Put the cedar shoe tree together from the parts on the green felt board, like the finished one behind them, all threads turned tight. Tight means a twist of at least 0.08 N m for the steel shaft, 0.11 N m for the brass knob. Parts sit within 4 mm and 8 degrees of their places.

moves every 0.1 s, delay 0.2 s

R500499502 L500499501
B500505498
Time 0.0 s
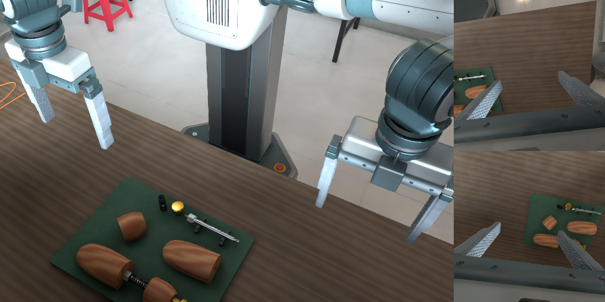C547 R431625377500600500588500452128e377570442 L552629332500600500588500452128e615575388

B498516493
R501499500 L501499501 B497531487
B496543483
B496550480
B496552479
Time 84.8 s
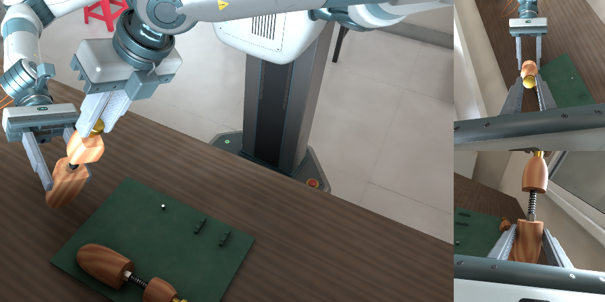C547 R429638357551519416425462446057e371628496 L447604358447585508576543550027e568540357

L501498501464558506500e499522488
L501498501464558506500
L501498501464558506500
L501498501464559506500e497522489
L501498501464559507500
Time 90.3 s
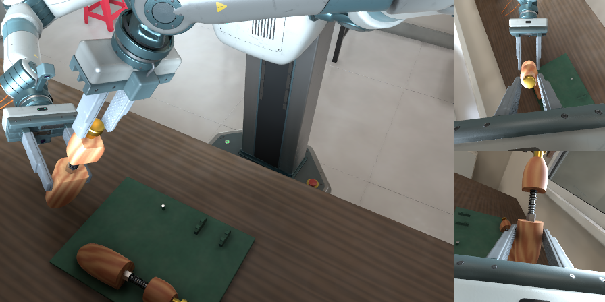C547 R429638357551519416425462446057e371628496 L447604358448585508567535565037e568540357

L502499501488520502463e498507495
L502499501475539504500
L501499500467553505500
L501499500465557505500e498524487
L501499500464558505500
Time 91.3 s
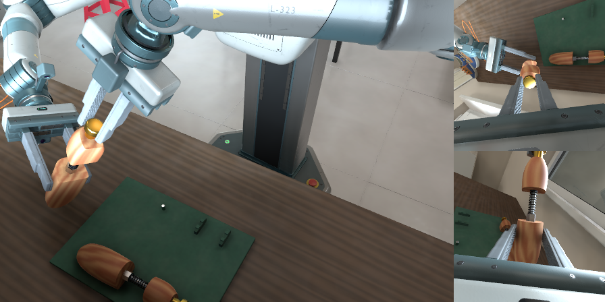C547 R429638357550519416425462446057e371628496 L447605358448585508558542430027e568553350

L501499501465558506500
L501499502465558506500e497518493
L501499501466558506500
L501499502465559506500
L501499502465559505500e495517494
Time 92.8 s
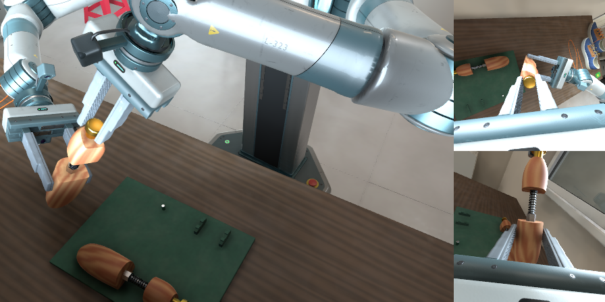C547 R429638357551519416425462446057e371628496 L447605358447585509443457570027e564572344

L501500501473544504500
L501500501482528503500e497504499
L501500501494510501510
L501499501510483498500
L501499501524461496500
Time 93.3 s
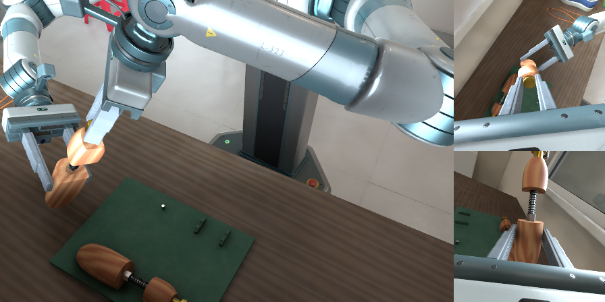C547 R429638357551520416425462446057e371628496 L447605358447585509494486599027e563574343

L501499501532448496500e502492502
L501500501535443495500
L501500501536442495500
L501499500536442495500e502491502
L501498500536442495500
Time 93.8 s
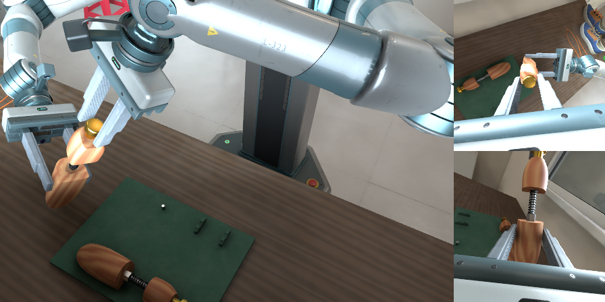C547 R429638357551519416425462446057e371628496 L447605358447585509432452556037e564571344

L501498501536442495500
L501499501536442495500e502489503
L501499501536442495500
L501499501536442495500
L501498501536442495500e500488504
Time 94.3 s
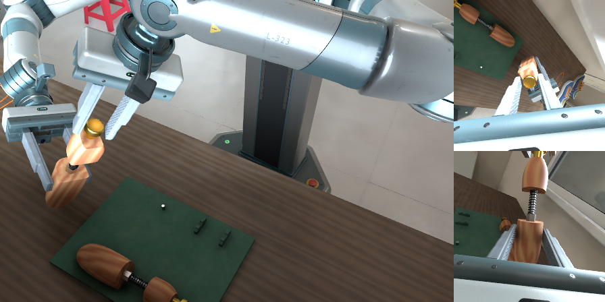C547 R429638357551519416425462446057e371628496 L447605358447584508422455456037e566566345

L501499500536442495500
L501498501536442495500
L501499501536442495500e499486505
L501499501536442495500
L501499501536442495500
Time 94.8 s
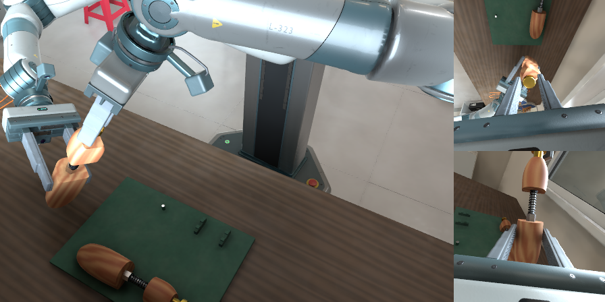C547 R429638357551519416425462446057e371628496 L447605357447584507491503400037e567560347

L502499501536442495500e499486506
L502499501536442495500
L502499501536442495500e498482508
L501499501536443495500
L501499500536443495500e497482509
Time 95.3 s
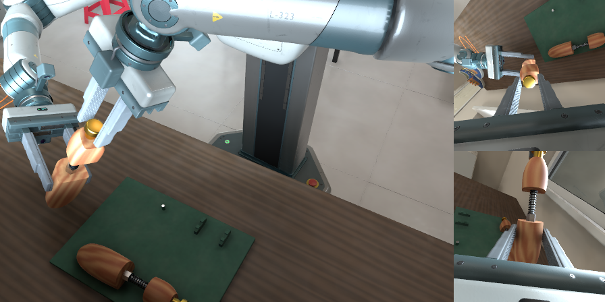C547 R429638357551519416425462446057e371628496 L447605358448585507569547445037e568553350

L501499501536442495500
L501499501535443495500
L501499501532448496500
L501499501527456496500e497486508
L501499501518471498500
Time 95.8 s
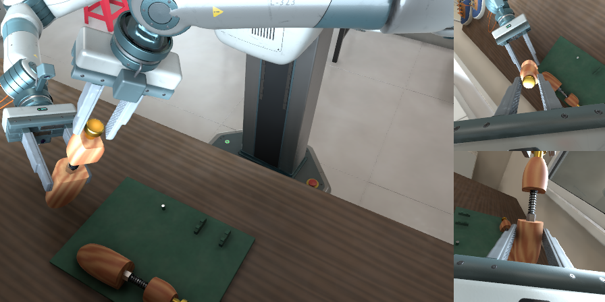C547 R429638357551519416425462446057e371628496 L447605358448585508579544543037e568545354

hold
hold
hold
hold
L502499501487520502463
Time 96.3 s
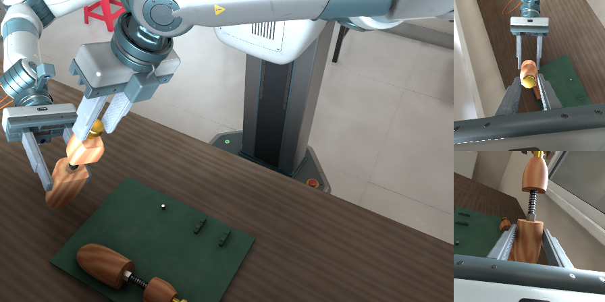C547 R429638357551519416425462446057e371628496 L447605358448585508565534568037e567542356

L502499501475540503500e498517490
L502499500467555505500
L501499500465558505500e498523488
L501499500464559505500
L501499501464559505500e497520491
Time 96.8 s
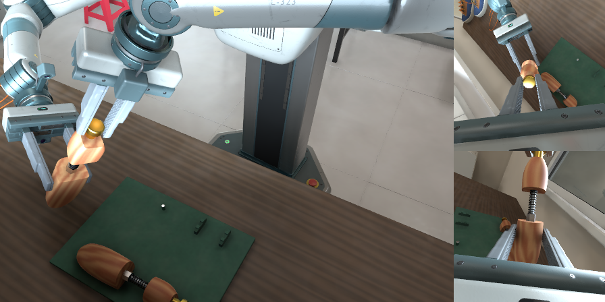C547 R429638357551519416425462446057e371627496 L447605357448585508585552508027e568548352

L501499501464559505500
L501499501464559505500e497520491
L502499501464559505500
L502499501464559505500e497517493
L502499501464559505500
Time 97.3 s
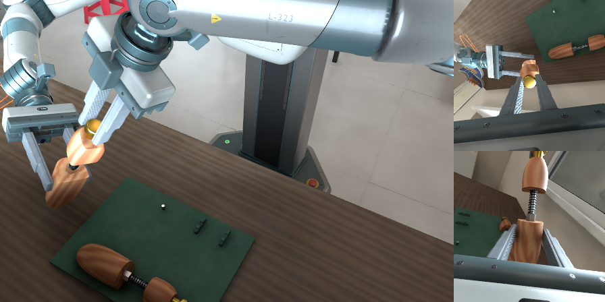C547 R429638357551519416425462446057e371627496 L447605357448585508544535417027e567556349

L501498501465559505500e496516494
L501498501465560505500
L501499501465560505500e495515495
L502499501464560505500
L502499502465559505500
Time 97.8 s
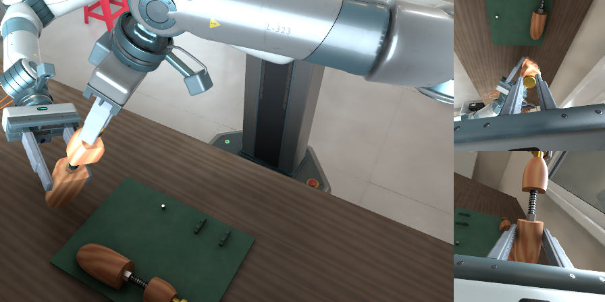C547 R429638357551519416425462446057e371627496 L447605357448585508457482411027e566563346

L502498502465559505500e494514496
L502499501465559504500
L502499501464560504500e494512497
L502499501464559504500
L502499501464559504500e494509498
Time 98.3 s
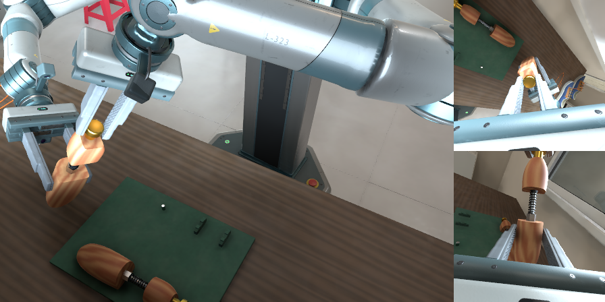C547 R429638357551519416425463446057e371628496 L447605357447585508415447497027e565569344

L502499501464559504500
L502499500463559505500
L502499500464558505500e494510498
L502499500467553504500
L502498500472545504500
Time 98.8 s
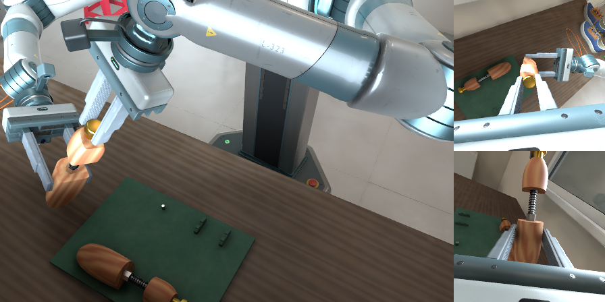C547 R429638357551519416425462446057e371628496 L447605357448585509460467585027e563574343

L502498501482528502500
L502499501494510501510
L502498501510484498500e499495501
L502498501523462496500
L501498501532448495500
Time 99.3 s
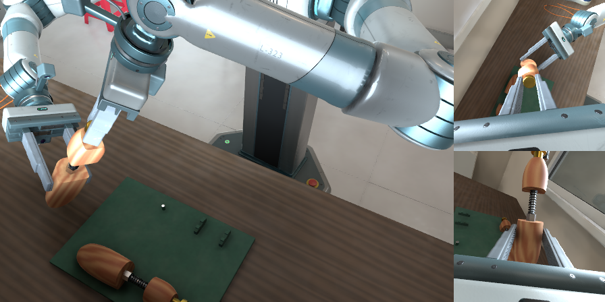C547 R429638357551519416425462446057e371628496 L447605357448585509493485599037e563575343

L501499501535444495500e501492502
L500499501536443495500
L501499501536443495500
L501499502536443495500e502492502
L501499501536443494500
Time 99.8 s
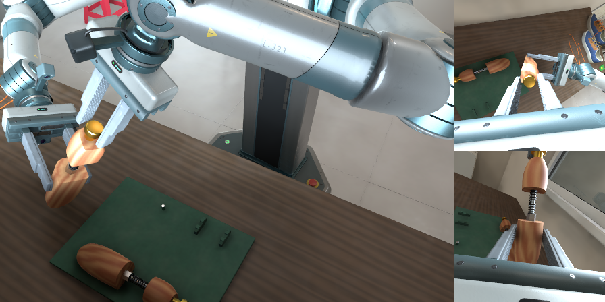C547 R429638357551519416425462446057e371628496 L447605357448585510426449543037e564571344

L501498501535443494500
L501499501536443494500e502489503
L501499501535443495500
L501499500535443495500
L501499501536443495500e502489503
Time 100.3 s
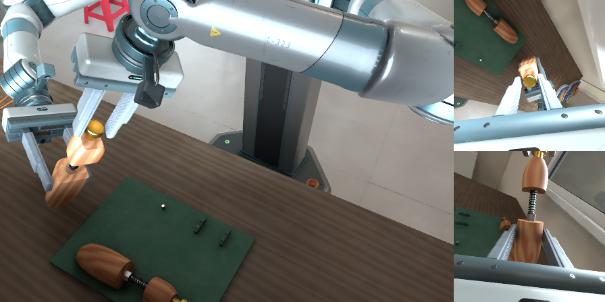C547 R429638357551519416425462446057e371628496 L447605357447584510427460445037e566566345

L501499501536443495500
L501499501536442495500
L501499500536443494500e500486505
L501499500536443494500
L501498501536443495500
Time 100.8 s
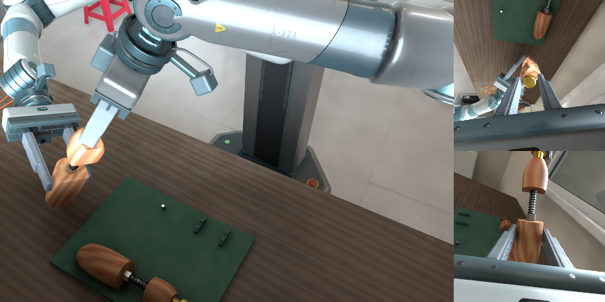C547 R429638357551519416425462446057e371628496 L447605357446584508500510401037e568561347

L501498501536443495500e499484507
L501499501536443495500
L501499501536443494500
L501499501536443494500e497482508
L501499500535443494500
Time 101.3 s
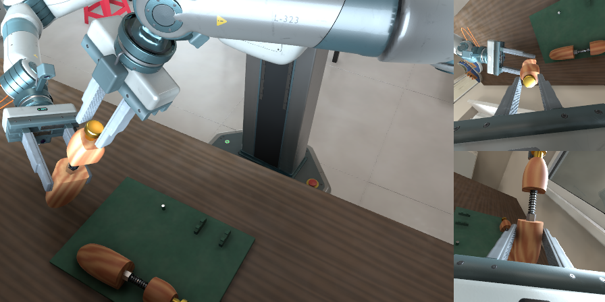C547 R429638357551519416425462446057e371628496 L447605357446584508573551455037e569553350

L501499500534443495500
L502499501532448495500e497484509
L502499501527456496500
L501498501517472498500
L501499501508487499500
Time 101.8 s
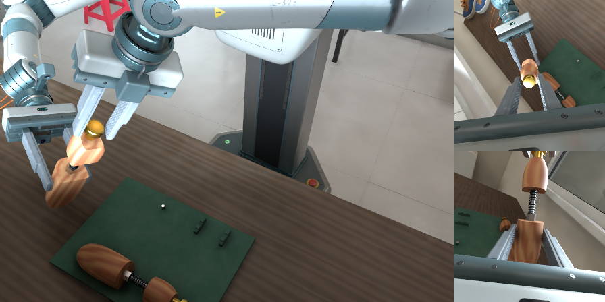C547 R429638357551519416425462446057e371628496 L447605357448585507577543547037e568544354

hold
hold
hold
L501499501488519502463
L501499501476539504500e499516491
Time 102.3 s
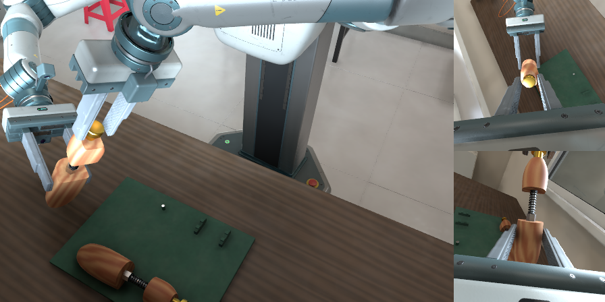C547 R429638357551519416425462446057e371628496 L447605357448585507571539559037e568543355

L501499501468553505500
L501499500466556504500
L501499501466557504500e496521490
L501500501465557504500
L502500501465557504500e495518492
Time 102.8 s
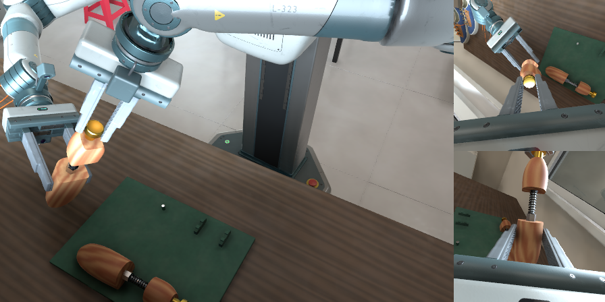C547 R429638357551519416425462446057e371628496 L447605357448585508582553479027e568551351

L502500501465557504500
L502500500465557504500e494517493
L501500500465557504500
L501499500465557504500e494513495
L501499501465557504500
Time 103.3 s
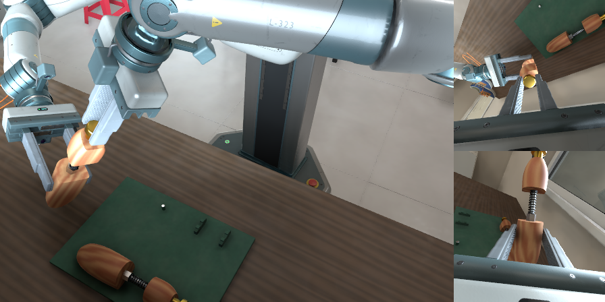C547 R429638357551520416425462446057e371628496 L447605357448585508523524406027e567559348

L501499501465557504500
L501499501465557505500e495513496
L501499501465558505500
L502499501466558504500
L502499501466558504500e494511497
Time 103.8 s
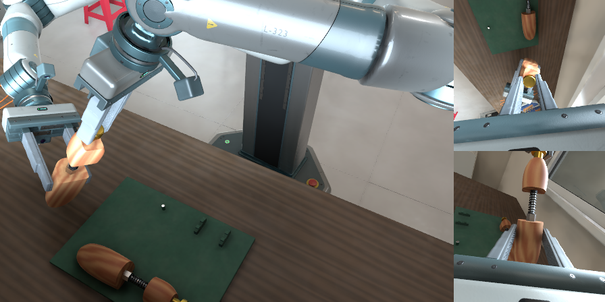C547 R429638357550520416425462446057e371627496 L447605357448585507442471424027e565564346

L502500501466557503500
L501500501465557504500
L501500501465557504500e494511497
L502500501465557503500
L502499500465557503500
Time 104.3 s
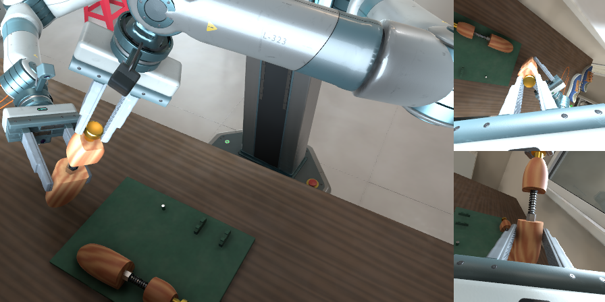C547 R429638357551519416425462446057e371628496 L447605357448585507416448516027e564569344

L501500500465557503500e494510498
L501500500465556504500
L501500501468551504500
L501499501473544503500e496506499
L501499501483528502500
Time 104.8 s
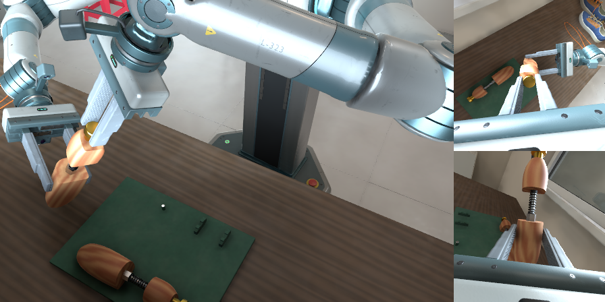C547 R429638357551519416425462446057e371628496 L447605357448585507470474592027e563574343

L501499501494510500510
L501499501510484498500
L501499501524462496500
L501499501532448495500e499493502
L501499502535444494500
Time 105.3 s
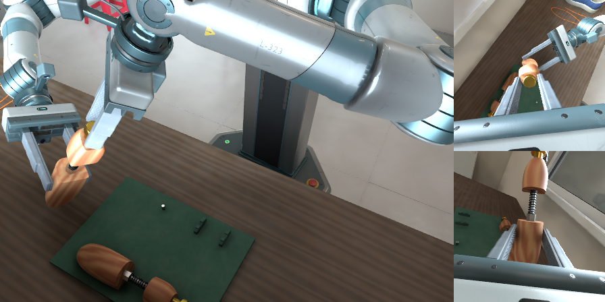C547 R429638357551519416425462446057e371628496 L447605357449586507473476593037e563573343

L501498502536443494500e500491502
L501499502536443494500
L501499501536443494500e502492502
L501499501536443494500
L501498501536443494500
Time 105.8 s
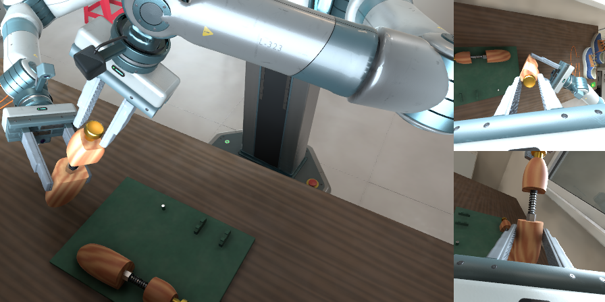C547 R429638357551519416425462446057e371628496 L447605357450586510416449518037e563569344

L501498501536443494500e504491502
L501499501536443494500
L501499501536443494500
L501499501536443494500e504490503
L501498501536443494500
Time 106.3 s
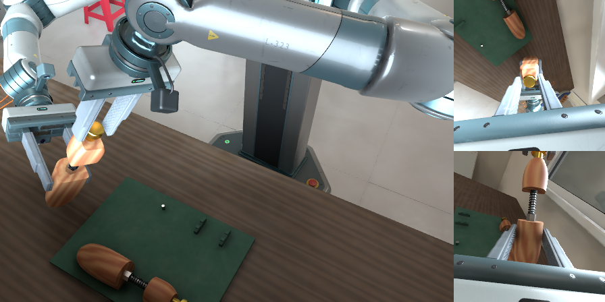C547 R429638357551519416425462446057e371628496 L447605357448584512440474425037e566566345

L501498501536443494500
L501498501536443494500e503486505
L500499501536443494500
L500499500536443494500
L501499501536443494500e501483507
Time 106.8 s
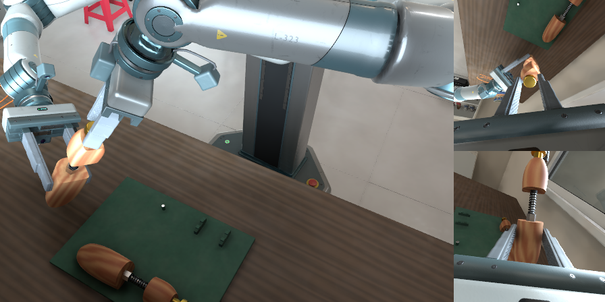C547 R429638357551519416425462446057e371628496 L447605357445583511522527406037e569559347

L501499500536443494500
L501498500536443494500
L501499501536443494500e498479510
L501499501536443494500
L501499501535444494500
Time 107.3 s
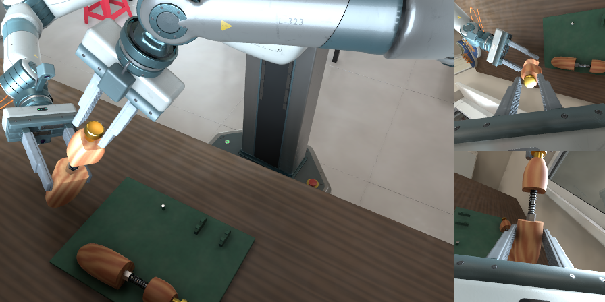C547 R429638357551519416425462446057e371628496 L447605357445583509581556481037e570551351

L502499500532449495500e495479511
L502499500527456496500
L502499501517472497500
L501499501506491499463
L501499501489518502500
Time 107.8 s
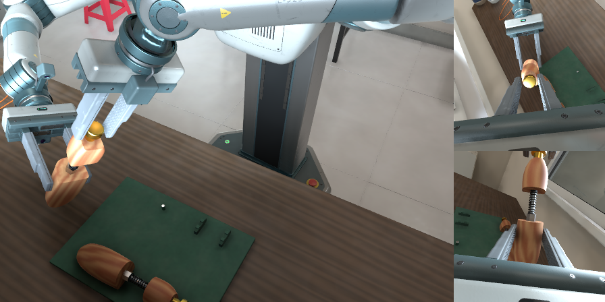C547 R429638357551519416425462446057e371628496 L447605357446584506568540561037e569541356

L501499500475540504500e501520489
L501499501466554506500
L501499501463559506500
L501499502462561506500e498527487
L501499501462561506500
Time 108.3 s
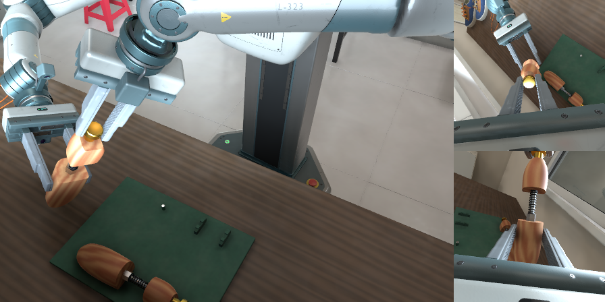C547 R429638357551519416425463446057e371628496 L447605357445583508583555501027e570549352

L501499501463560506500e496522490
L501499501463558506500
L501500502463558506500
L501500502463558506500e493518493
L501500501463558506500
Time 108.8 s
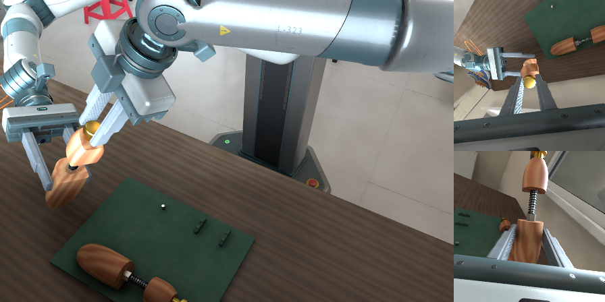C547 R429638357551519416425462446057e371628496 L447605357445583511535535413027e569559348

L501499501463559506500
L501500501462560506500e491514496
L501500501462560506500
L501500501462560507500
L501499501462561507500e492512497
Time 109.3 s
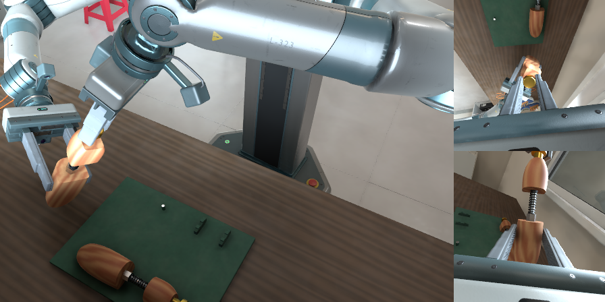C547 R429638357551519416425462446057e371628496 L447605357448584512448480417027e566565346

L502500501462561507500
L502499501462561506500
L502500501462560506500e493511497
L501499501462560506500
L501500501465556505500e495509498
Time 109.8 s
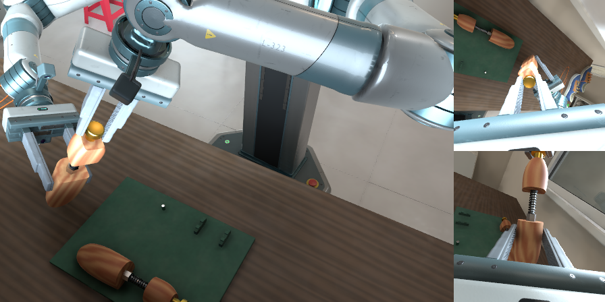C547 R429638357551519416425462446057e371628496 L447605357449586510415448511027e564570344

L501500500469549505500
L501500500479533503500
L502499501489517501500
L502499501
hold
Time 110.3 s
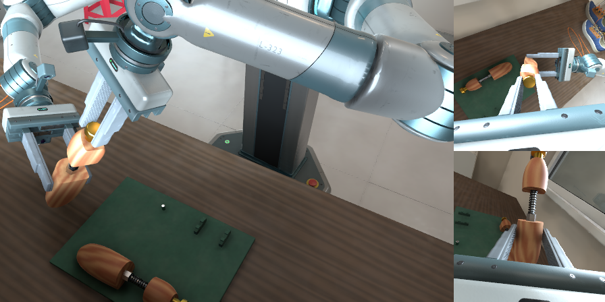C547 R429638357551519416425462446057e371628496 L447606357449585508448462576027e563573344

hold
L501499501493511501500
L501499501486522502500e497502500
L501499501482530502500
L502499501481532502500
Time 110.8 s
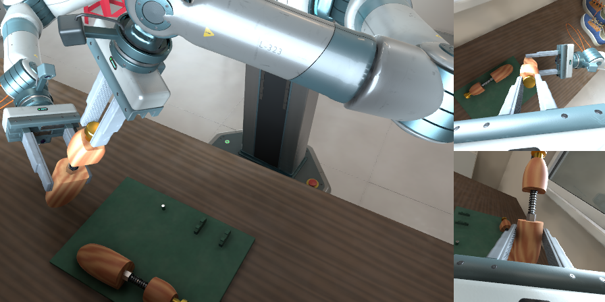C547 R429638357550519416425462446057e371628496 L447606357449585508458467585027e563573343

L501499501482530502500
L502499501485526502500
L501499501490517501500
L501499501495509501500
hold
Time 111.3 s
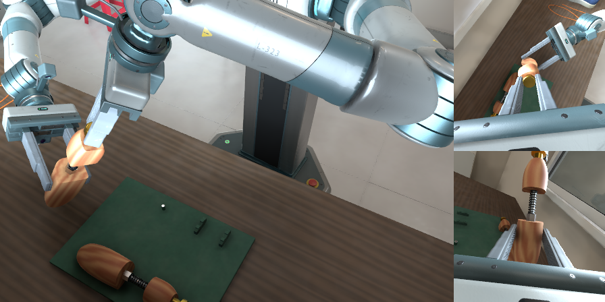C547 R429638357550519415424461447057e371627496 L447606357449586508496489599027e562575343

hold
hold
L501499501499501500513
hold
hold
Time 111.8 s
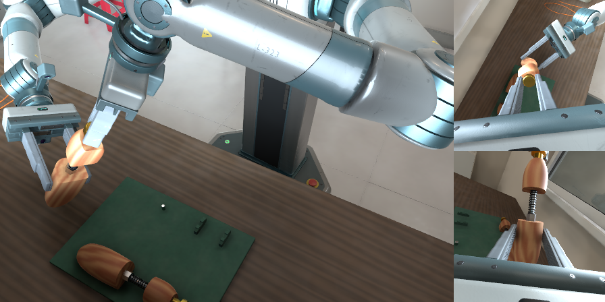C547 R429638357550519416425462447057e371628496 L447606357449586508499491600040e561575343

hold
L501499501501498500500e501499500
L501499501502494499500e499496501
L501499501504486498500
L501499501507477496500
L501499500510468496500
